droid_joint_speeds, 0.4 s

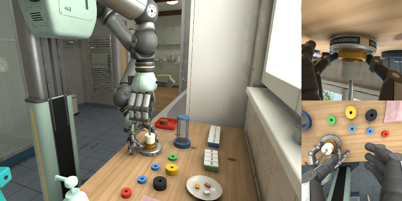R joints 85 32 -109 88 -68 -4 -124, 546 -188 183, 0 0 -100, 0 -100 0, 54, tips 0 -37 145, 23 35 146, 0 35 147, -23 34 146. L joints 43 12 -113 76 25 -46 -16, 512 -87 35, 70 -34 -62, 43 90 0, 52, tips 0 37 144, 23 -78 145, 0 -33 146, -23 -78 145. Torso joints 902. Base. Camera 773 -702 385, -36 90 -25, 93 38 0

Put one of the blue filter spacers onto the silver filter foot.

[-0.21, 0.10, -0.14, -0.46, 0.31, 0.07, -0.51, 0.57, 0.000, 0.000, 0.000, 0.000, 0.000, 0.000, 0.000, 0.000, 0.000, 0.000, 0.000, 0.000, 0.00, 0.00, 0.00, 0.00, 0.00, 0.00, 0.00, 0.70, 0.000, 0.000, 0.000, 0.000, 0.000, 0.000, 0.000, 0.000, 0.000, 0.000, 0.000, 0.000, 0.000, 0.000, 0.000, 0.000]
